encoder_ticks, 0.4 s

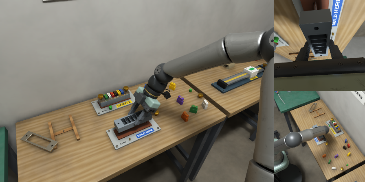R joints 47 39 50 110 7 44 -98, 515 52 77, 0 56 -83, -100 0 0, 47. Torso joints 495. Camera 83 303 632, 66 -40 -64, -49 -87 3
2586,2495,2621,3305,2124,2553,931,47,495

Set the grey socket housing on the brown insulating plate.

2585,2498,2620,3306,2122,2549,929,36,495
